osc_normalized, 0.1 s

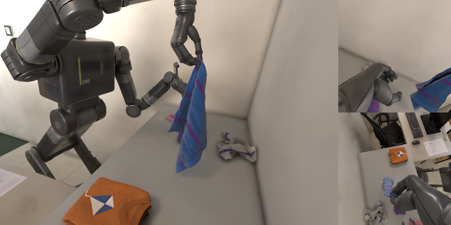R 536 6 1236, 55 38 -75, -39 -67 -63, 0, tips 15 43 122, 21 57 125, 4 56 124, -12 52 122, -27 54 109. L 459 230 1022, 39 -87 -31, -91 -41 0, 37, tips 15 -21 125, 21 -73 125, 4 -73 126, -13 -73 122, -27 -75 109. Base. Camera 715 -563 1304, -38 83 -40, 89 45 9

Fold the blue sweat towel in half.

[0.000, 0.000, 0.000, 0.016, 0.012, -0.029, 1.00, 0.000, 0.000, 0.000, 0.000, 0.000, 0.000, 0.000, 0.000, 0.000, 0.000, 0.000, 0.000, 0.000, 0.000, 0.000, -0.001, 0.000, -0.004, 0.000, 0.002, 0.009, 0.24, 0.000, 0.000, 0.000, 0.000, 0.000, 0.000, 0.000, 0.000, 0.000, 0.000, 0.000, 0.000, 0.000, 0.000, 0.000, 0.000, 0.000, 0.000]
